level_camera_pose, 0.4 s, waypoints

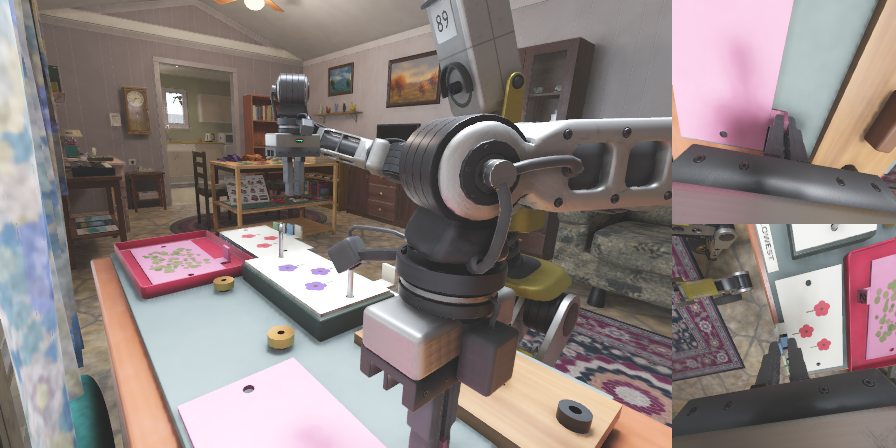R -91 111 755, 0 100 0, -79 0 -62, 12. L 77 224 215, 0 100 0, 79 0 61, 4. Base. Camera 255, 1 24 97, 100 -2 0
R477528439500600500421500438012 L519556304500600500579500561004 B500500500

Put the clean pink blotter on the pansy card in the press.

L519555304496600500579503562000
